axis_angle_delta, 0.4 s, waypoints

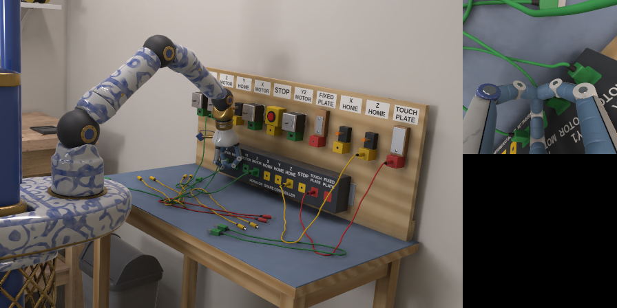R 659 54 70, 20 2 -98, 97 9 21, 0, tips 0 -10 132, 7 -1 132, -6 -2 132. Base. Camera -687 -1415 582, 66 72 -23, 74 -66 7

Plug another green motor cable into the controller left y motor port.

position: -0.9 -0.1 0.0; rotation: 0.36 -0.09 -0.93 0.1; gripper: 2.9; thumb: 0.0 2.5 -2.2; index: -2.9 -1.2 -3.5; middle: 3.0 -1.3 -3.7
base: 0.0 0.0 0.0
